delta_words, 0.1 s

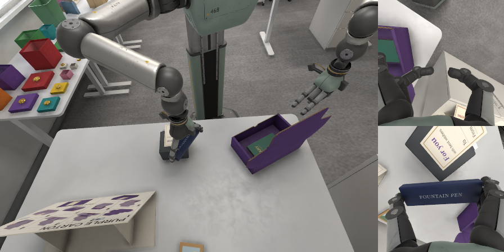R -87 629 368, 0 100 -1, 56 0 83, 126, tips 0 -84 140, 23 82 142, 0 82 142, -23 81 142. L 457 619 523, 0 100 0, 90 0 44, 26, tips 0 22 129, 23 -102 129, 0 -21 130, -23 -102 129. Base. Camera 1566, -9 81 58, 99 11 0

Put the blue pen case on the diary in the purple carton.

R right 52 up 2 near 4 cw 4t500521508i500488505m500488505r500490504 L right 0 tipaway 0 open 1t500500501i500500501m500500500r500500500 B500500500
